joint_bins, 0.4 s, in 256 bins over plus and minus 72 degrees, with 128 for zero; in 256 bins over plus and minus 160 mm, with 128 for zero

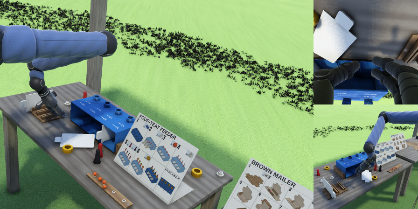R joints 85 24 -119 113 -78 -45 120, 708 -140 137, 48 -22 -85, 44 90 2, 26, tips 0 -25 176, 15 23 178, -15 23 178. Torso joints 886. Base. Camera -798 -1081 1093, 88 22 -43, 31 -94 14

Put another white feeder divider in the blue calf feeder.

132 109 126 117 128 139 136 43 128 128 128 128 128 128 128 128 128 128 128 128 128
